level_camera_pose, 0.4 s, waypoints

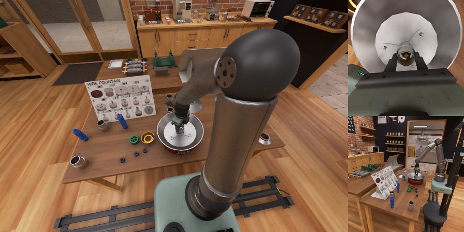R 37 584 393, 0 100 0, 59 1 81, 46. Base. Camera 710, 0 77 64, 100 0 0
R509646348500600500559501581046 B500500500

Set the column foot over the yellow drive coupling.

R509646348500600500559500581062
